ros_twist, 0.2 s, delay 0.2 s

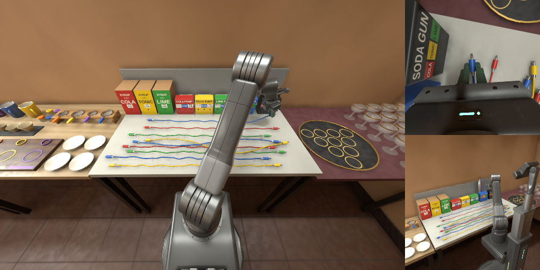R 608 -447 71, 12 -41 -91, -96 -29 0, 14. Base. Head 0 46. Camera -87 -2 600, 70 0 -72, 0 -100 0

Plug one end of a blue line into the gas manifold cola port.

twist: {linear: {x: 0.010, y: 0.108, z: 0.026}, angular: {x: -0.01, y: 0.01, z: 0.74}}
gripper: {position: 0.000}
cmd_vel: {linear: {x: 0.000, y: 0.000}, angular: {z: 0.00}}
head: {pan: 0.00, tilt: 0.00}
